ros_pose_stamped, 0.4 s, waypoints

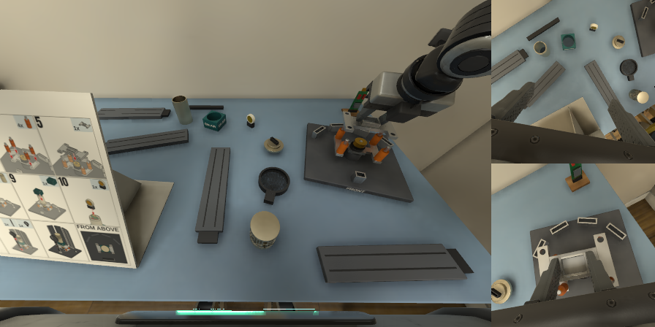R 451 -300 136, 52 -14 -84, -27 -96 -1, 38. L 464 197 361, 18 -18 -97, -71 -70 0, 110. Base. Head 0 50. Camera 117 0 363, 64 0 -77, 0 -100 0
right_pose: {position: {x: 0.4508, y: -0.3003, z: 0.1363}, orientation: {x: 0.951, y: -0.133, z: 0.277, w: 0.035}}
right_gripper: {position: 0.0384}
left_pose: {position: {x: 0.4635, y: 0.1969, z: 0.3613}, orientation: {x: 0.915, y: -0.382, z: 0.121, w: 0.049}}
left_gripper: {position: 0.1100}
base: {forward: 0.0000, left: 0.0000, turn_left: 0.000}
head: {pan: 0.001, tilt: 0.872}

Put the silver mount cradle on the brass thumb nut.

right_pose: {position: {x: 0.4389, y: -0.3043, z: 0.1256}, orientation: {x: 0.952, y: -0.133, z: 0.275, w: 0.036}}
right_gripper: {position: 0.0331}
left_pose: {position: {x: 0.4638, y: 0.1971, z: 0.3613}, orientation: {x: 0.915, y: -0.382, z: 0.121, w: 0.048}}
base: {forward: -0.0002, left: 0.0000, turn_left: 0.000}
